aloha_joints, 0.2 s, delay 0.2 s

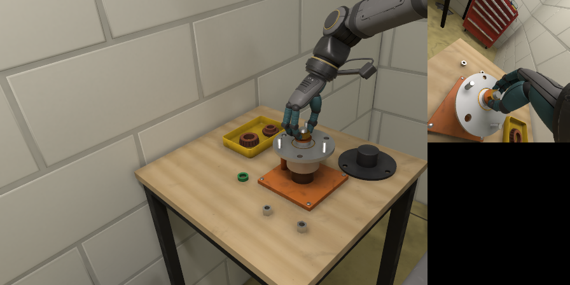R joints -14 12 -26 104 45 70 -104, 448 40 132, -1 -1 -100, 27 96 -1, 19, tips 12 23 104, 20 55 105, 5 54 104. Torso joints 448. Base. Camera 67 562 504, 69 -52 -51, -65 -75 -12
[-0.236, 0.208, -0.450, 1.816, 0.786, 1.217, -1.815, 0.23, 0.012, 0.023, 0.104, 0.020, 0.055, 0.105, 0.005, 0.054, 0.104, 0.448, 0.000, 0.000, 0.000]

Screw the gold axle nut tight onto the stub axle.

[-0.300, -0.131, -0.302, 2.176, 0.342, 0.506, -0.591, 0.05, 0.015, 0.041, 0.098, 0.019, 0.047, 0.102, 0.004, 0.047, 0.102, 0.448, 0.000, 0.000, 0.000]
